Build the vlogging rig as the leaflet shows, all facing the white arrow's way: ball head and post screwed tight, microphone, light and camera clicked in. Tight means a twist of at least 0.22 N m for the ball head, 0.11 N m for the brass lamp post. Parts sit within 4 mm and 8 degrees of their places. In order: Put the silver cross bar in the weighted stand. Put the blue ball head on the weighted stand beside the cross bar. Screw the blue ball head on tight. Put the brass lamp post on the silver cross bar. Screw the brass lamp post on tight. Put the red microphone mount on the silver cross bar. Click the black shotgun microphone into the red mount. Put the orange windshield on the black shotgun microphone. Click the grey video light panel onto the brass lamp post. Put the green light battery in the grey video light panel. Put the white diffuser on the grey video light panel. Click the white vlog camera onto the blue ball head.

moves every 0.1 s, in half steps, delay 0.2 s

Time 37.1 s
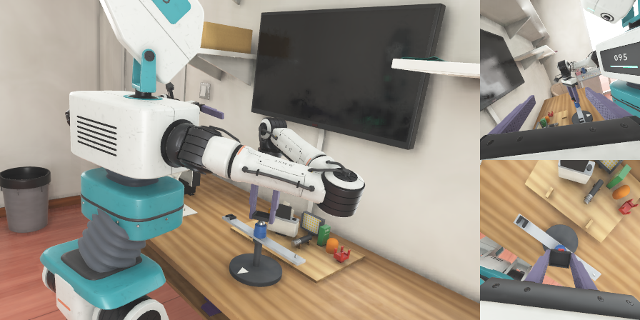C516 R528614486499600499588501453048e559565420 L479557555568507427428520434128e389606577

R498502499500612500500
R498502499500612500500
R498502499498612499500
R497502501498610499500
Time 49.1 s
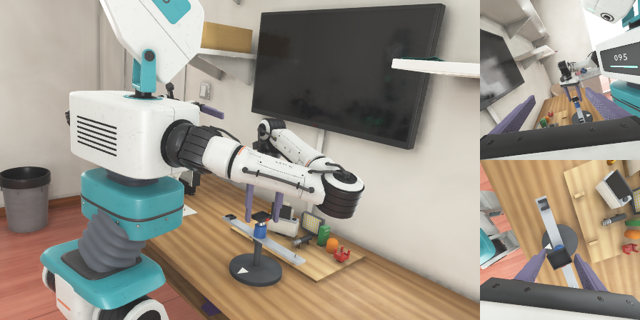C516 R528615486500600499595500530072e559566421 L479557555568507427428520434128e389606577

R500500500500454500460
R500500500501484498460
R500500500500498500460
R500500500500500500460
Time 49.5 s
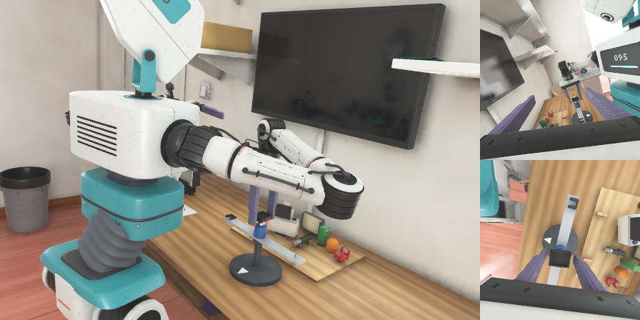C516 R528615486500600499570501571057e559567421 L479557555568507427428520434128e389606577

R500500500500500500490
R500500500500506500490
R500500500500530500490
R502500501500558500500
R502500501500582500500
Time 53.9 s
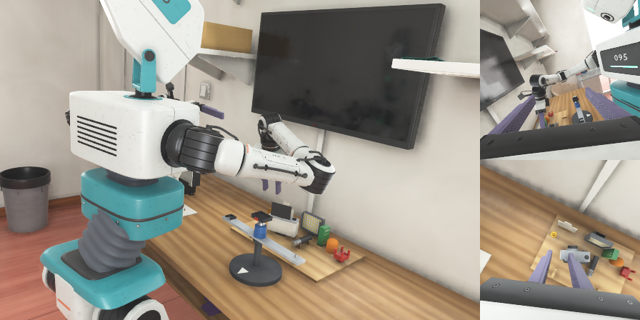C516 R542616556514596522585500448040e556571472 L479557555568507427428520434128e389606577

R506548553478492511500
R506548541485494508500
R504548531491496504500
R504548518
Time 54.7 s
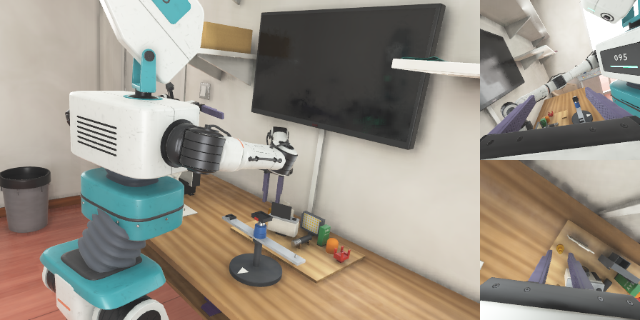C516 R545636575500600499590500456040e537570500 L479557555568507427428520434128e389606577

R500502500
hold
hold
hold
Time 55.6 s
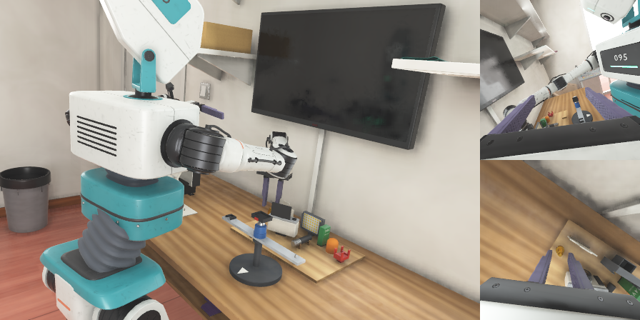C516 R545641574500600500590500456040e537573500 L479557555568507427428520434128e389606577

R500532500
R500520500
hold
hold
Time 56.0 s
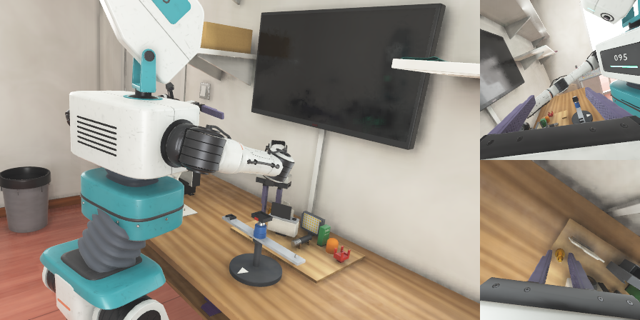C516 R545649574500600500590500456040e536576500 L479557555568507427428520434128e389606577

R500500500500500500460
hold
hold
hold
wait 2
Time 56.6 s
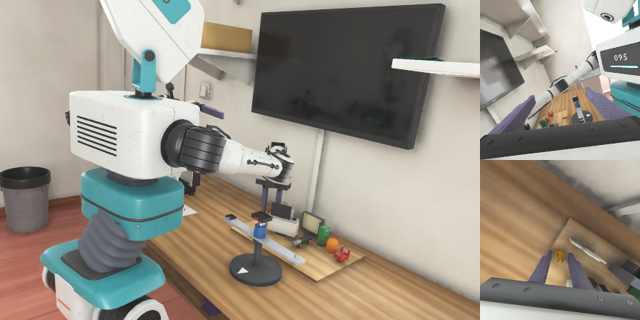C516 R545649574500600500590500456030e535576500 L479557555568507427428520434128e389606577

hold
hold
R500482500
R498464499
R492460494503506499500
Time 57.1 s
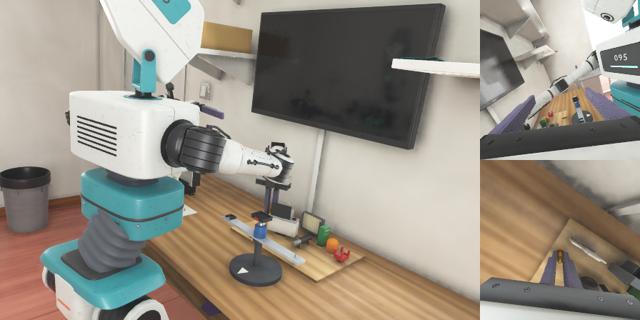C516 R545649574500600500590500456015e535576500 L479557555568507427428520434128e389606577

R485468485503514499500
R476474476504526500500
R465478468504538500500
R456484459502546501500
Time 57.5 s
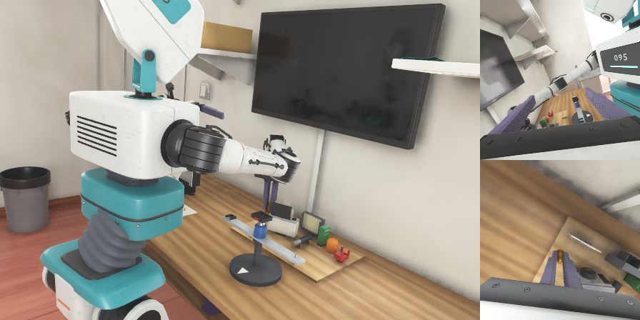C516 R543641572502600502586500450015e540575497 L479557555568507427428520434128e389606577

R451488456501548503500
R456494459495544504500
R466502466493536505500
R475512478494526503500
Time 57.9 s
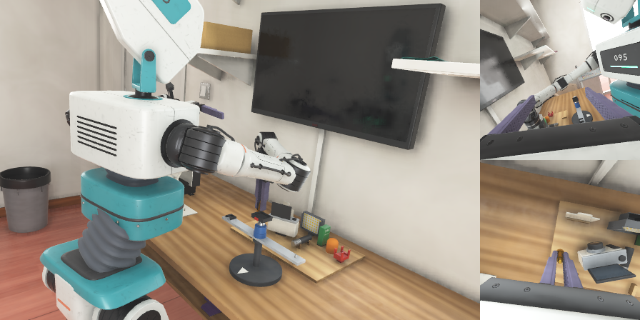C516 R533638564502600504565502424015e546578488 L479557555568507427428520434128e389606577

R482520486496514503500
R490526493499506502500
R497528496
R500520500
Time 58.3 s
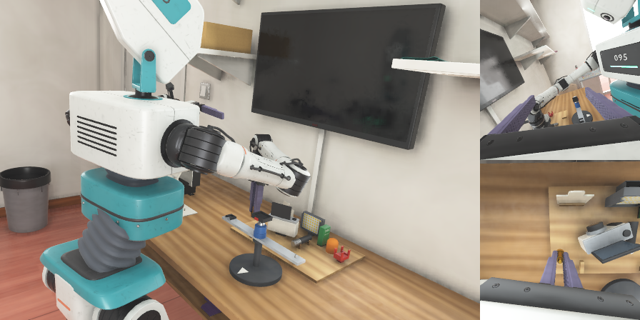C516 R528641559500600500552500414015e546581487 L479557555568507427428520434128e389606577

hold
hold
R500498500
hold
hold
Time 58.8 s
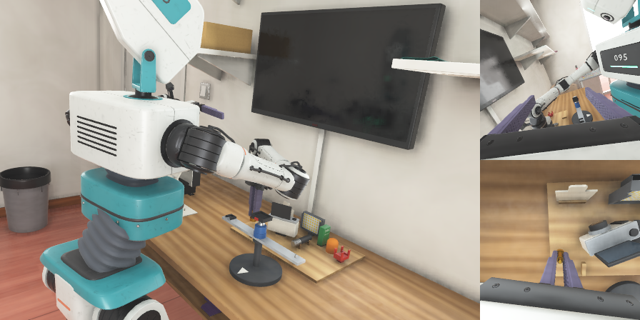C516 R528644559500600500551500414015e545583486 L479557555568507427428520434128e389606577

R500500500
R500504500
R500506500
R500508500501500498500
R499508502
R500508500
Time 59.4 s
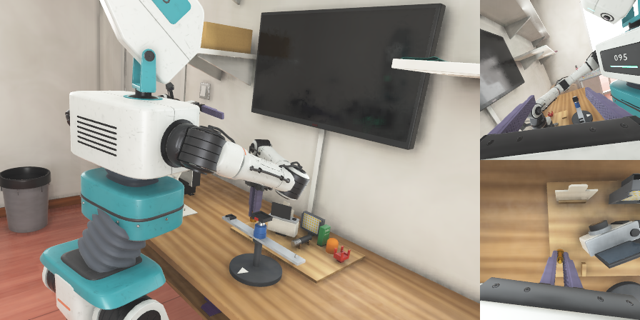C516 R528645559500600500551500414015e545583486 L479557555568507427428520434128e389606577

R500510500
R502510501
R500510500
R500510500
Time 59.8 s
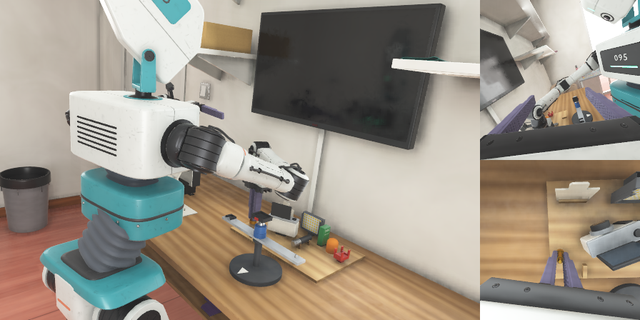C516 R528647559501600501551500414015e545584486 L479557555568507427428520434128e389606577

R500510500
R500510500
R500508500
R500500500
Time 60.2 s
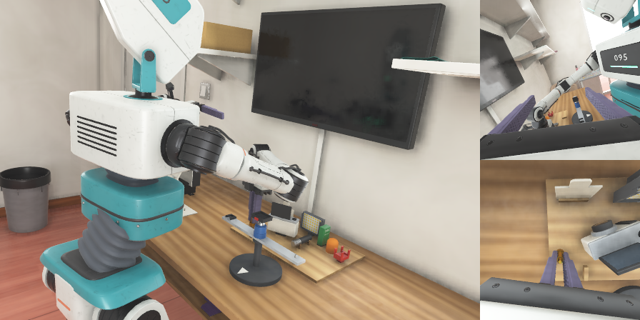C516 R528649559501600501551500414015e545584486 L479557555568507427428520434128e389606577

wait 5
R500500500500500500521
hold
hold
hold
hold
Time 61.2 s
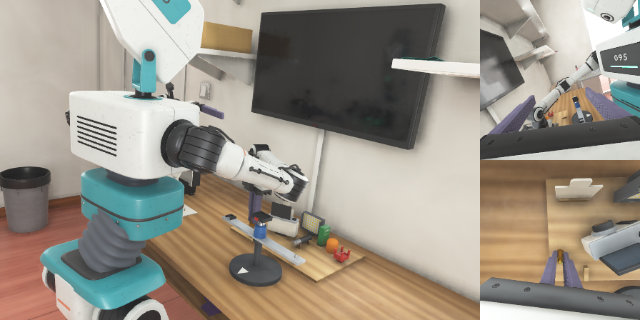C516 R528649559501600501551500414015e544585486 L479557555568507427428520434128e389606577

hold
R500496500
R500472500
R500448500
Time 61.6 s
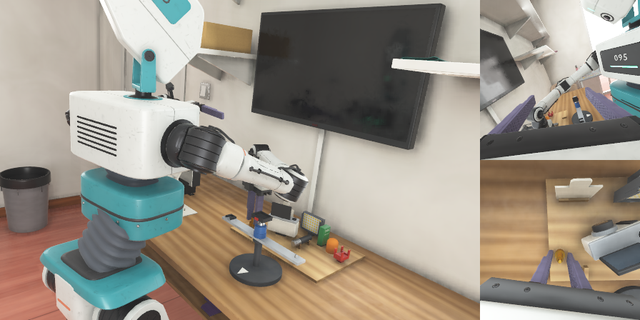C516 R528649559501600501551500414036e544585486 L479557555568507427428520434128e389606577

R500434500
R503432499
R513436498503492499500
R524440497505482496500
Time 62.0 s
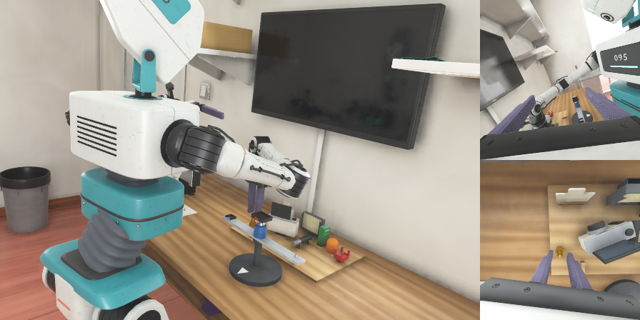C516 R528640559501600501551500414036e546581486 L479557555568507427428520434128e389606577

R540444496509466491500
R552448495513452489506
R562456494512444486500
R567462492511440483500
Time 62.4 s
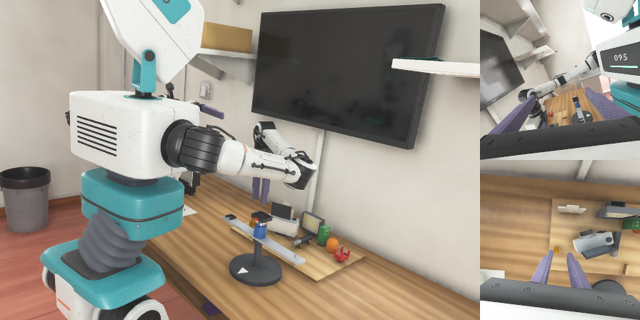C516 R534626559504600506563502422036e550574484 L479557555568507427428520434128e389606577

R570470491507438483500
R570478491502438483500
R571486490498436486500
R572492488493436487500
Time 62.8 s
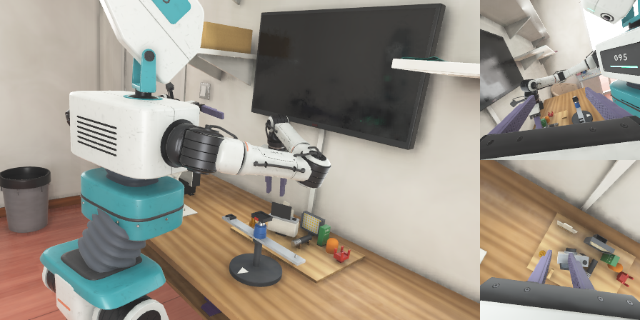C516 R548618557510598517590498457042e556569474 L479557555568507427428520434128e389606577

R570496487489436492500
R566502487485436494500
R564510486481438497500
R562516485479440501500
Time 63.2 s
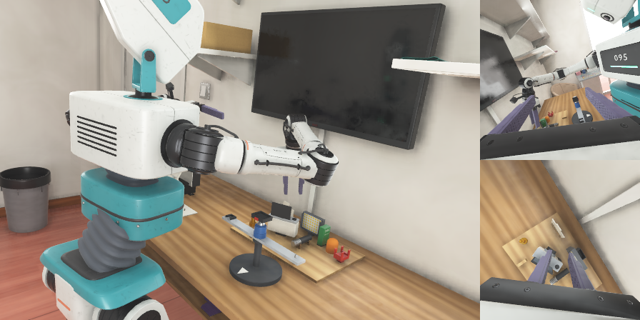C516 R563616555510598518599489504042e558565469 L479557555568507427428520434128e389606577

R555524486479444505500
R548528486484450505500
R535534489488464505500
R526538493492476503500
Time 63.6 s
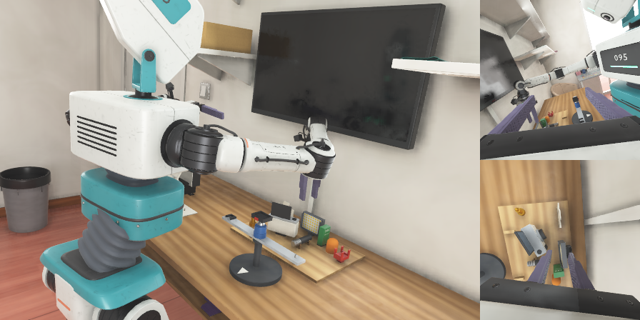C516 R576619551503600506588494548042e557562475 L479557555568507427428520434128e389606577

R515542497496488500500
R507538499
R503524499
R500508500
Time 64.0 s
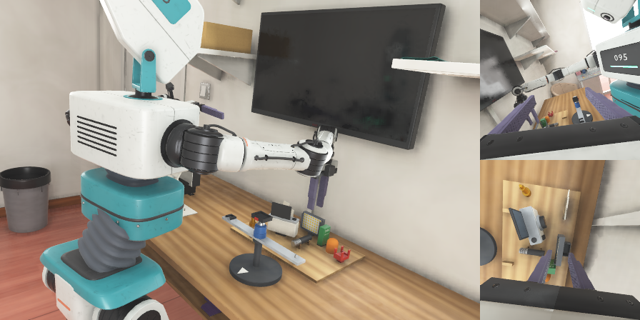C516 R582627550499600500576501565042e554564480 L479557555568507427428520434128e389606577

hold
hold
hold
R500514500
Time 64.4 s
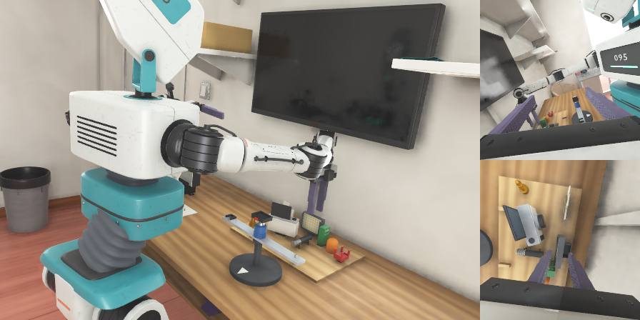C516 R582630550500600500576500564042e554565480 L479557555568507427428520434128e389606577

R499528502500502500500
R499534502
R502532501500502500500
R500530500
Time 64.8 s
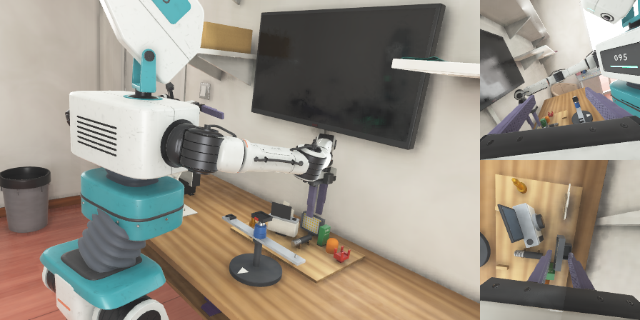C516 R582634550500600500577500564042e554566480 L479557555568507427428520434128e389606577

R500526500
R500514500
R500506500
hold
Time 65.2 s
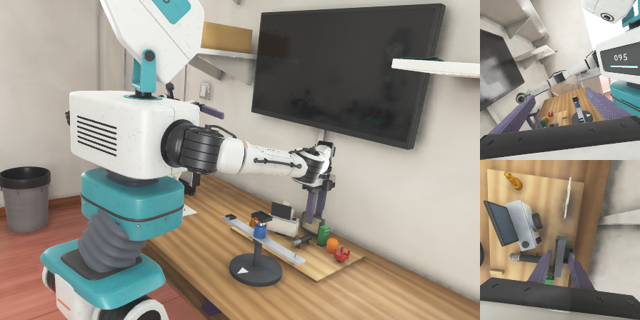C516 R583640550500600500577500563042e553569481 L479557555568507427428520434128e389606577

R500500500500500500460
R500500500500500500460
R500500500500500500460
hold
R500500500500500500473
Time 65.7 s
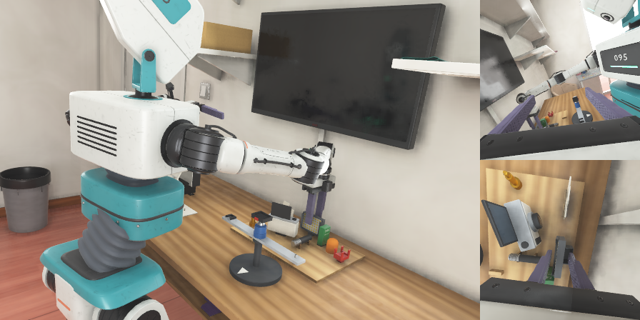C516 R583640550500600500577500563042e553569481 L479557555568507427428520434128e389606577

hold
hold
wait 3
R500476500
R499450502500502500500
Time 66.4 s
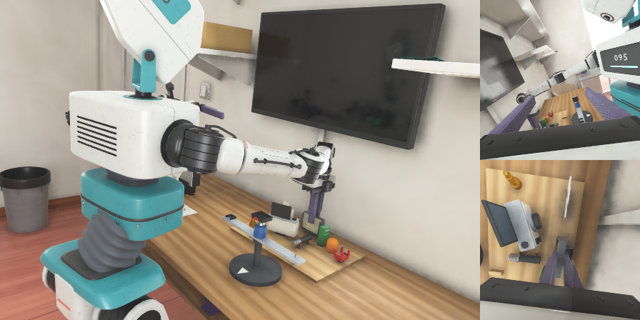C516 R583640550500600500577500563015e553569481 L479557555568507427428520434128e389606577

R492430503503510499500
R482424504506520497500
R476426508512538495500
R469432511515556497500
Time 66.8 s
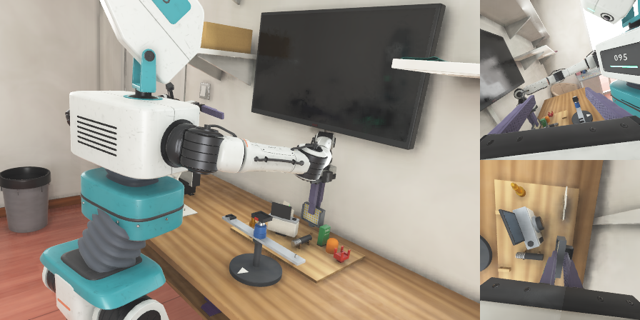C516 R581629550501600501581498559015e554566480 L479557555568507427428520434128e389606577

R468442510517562498500
R466452509519564499500
R465462511520564501500
R465468511521564504500
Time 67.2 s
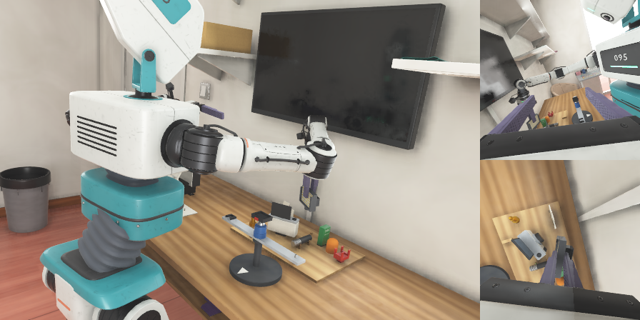C516 R575615552508599512597490522015e558562472 L479557555568507427428520434128e389606577

R466472509520564506500
R464474508519564507500
R463478510518564509500
R461482509516564513500
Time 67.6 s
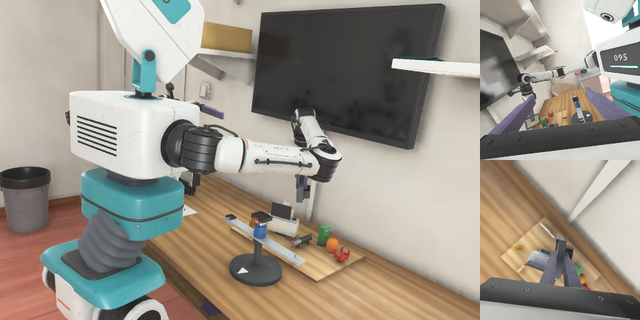C516 R567609555513597522596493473015e559562467 L479557555568507427428520434128e389606577

R461484509515564515500
R462488507512564515500
R461492506511564517500
R461496506509564518500e489516526
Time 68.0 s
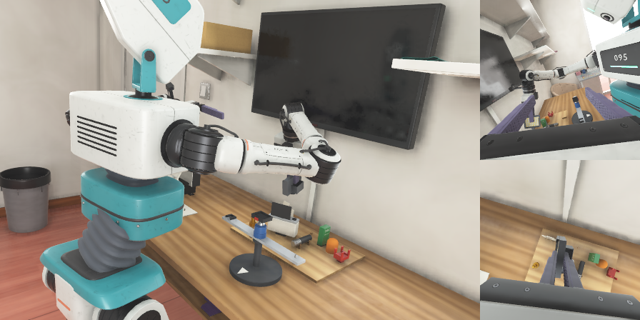C516 R559605556516595526572506431015e559563468 L479557555568507427428520434128e389606577

R461498506506564519500e487514529
R459502506505564521500
R459504506502562522500e490498524
R460508504499562520500e490492524
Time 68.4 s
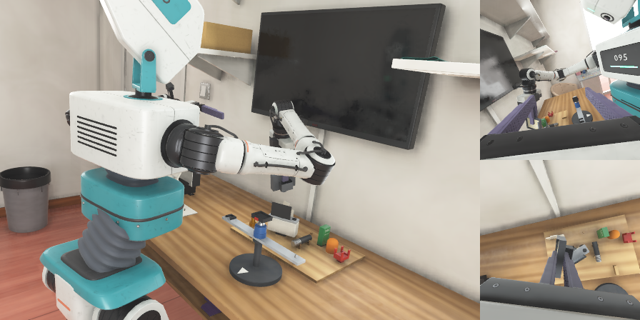C516 R550604558515596524530519407015e557566473 L479557555568507427428520434128e389606577

R460510504497564519500e490480528
R461516502494564520500e490482524
R462518503493564519500e488480528
R461524502491564518500e486490527
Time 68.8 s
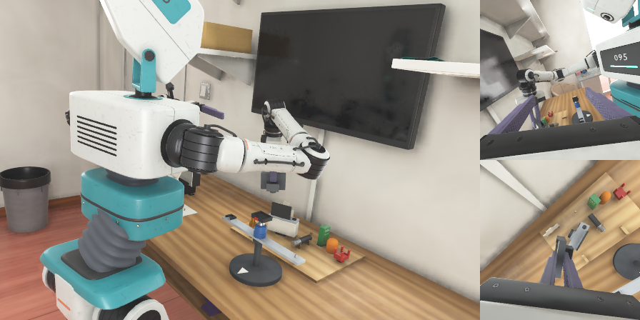C516 R542606559511598517481519404015e555564478 L479557555568507427428520434128e389606577

R462528503490562515500
R463534501488560514500
R469544499488548510500
R474548502492536507500
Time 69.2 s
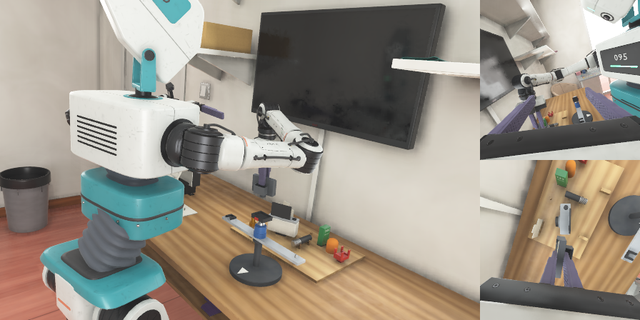C516 R533612559504600506437507423015e552563485 L479557555568507427428520434128e389606576

R484548501496520503500
R493542501
R498526499
hold
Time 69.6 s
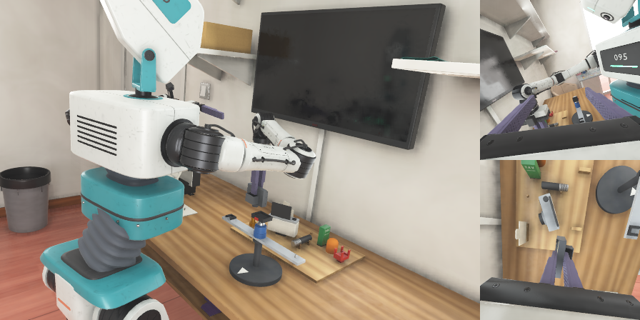C516 R528622559500600500421500439015e548568488 L479557555568507427428520434128e389606576

hold
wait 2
R500502500499500502500
R500506500
R499510502
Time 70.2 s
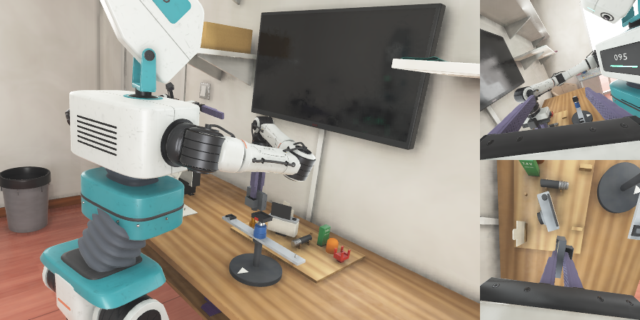C516 R528624559500600500421500438015e548570488 L479557555568507427428520434128e389606576

R502512501500498500500
R500510500
R500508500
R500508500
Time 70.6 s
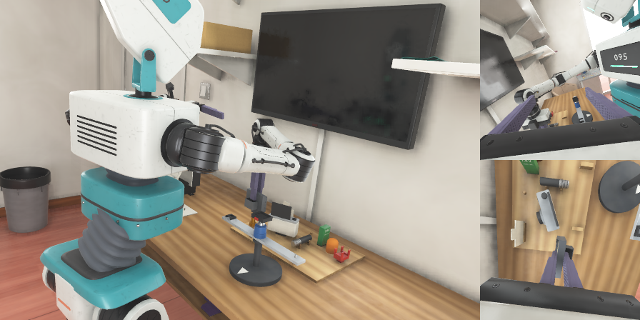C516 R529627559500600500422499438015e548570488 L479557555568507427428520434128e389606576

R500508500
R500508500
R500508500
R500508500
